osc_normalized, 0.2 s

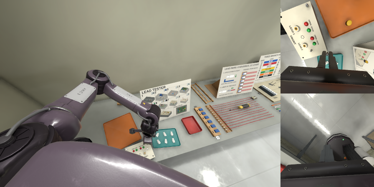R 129 -450 155, 1 1 -100, -99 12 -1, 0. L 297 42 96, 0 0 -100, 96 29 0, 8. Base. Head 20 50. Camera 125 23 756, 60 22 -77, 34 -94 0

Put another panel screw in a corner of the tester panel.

[0.000, 0.000, 0.000, 0.000, 0.000, 0.000, 1.00, -0.026, -0.062, -0.046, 0.000, 0.000, 0.000, 1.00, 0.000, 0.000, 0.000, 0.000, 0.000]
